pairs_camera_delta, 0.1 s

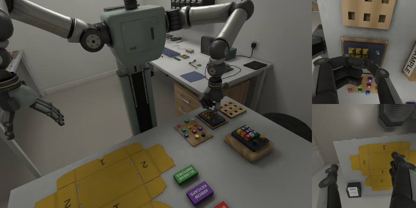R -392 73 569, 10 82 57, 88 -34 33, 126, tips 0 -75 145, 23 74 147, 0 74 147, -23 74 147. L 282 39 873, 10 82 56, 47 46 -76, 0, tips 0 1 146, 23 -11 108, 0 -11 108, -23 -11 108. Base. Camera 603, -10 -82 -56

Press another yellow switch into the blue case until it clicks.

R: position x=-1 y=-1 z=+1 rotation rx=-0.1 ry=+0.0 rz=+0.0 | L: position x=-5 y=-2 z=+12 rotation rx=-0.1 ry=+0.0 rz=-0.1 thumb thumb_x=+0 thumb_y=+0 thumb_z=+1 index index_x=+0 index_y=+0 index_z=+1 middle middle_x=+0 middle_y=+0 middle_z=+0 ring ring_x=+0 ring_y=-1 ring_z=+1 | base forward=+0 left=+0 turn_left=+0.0
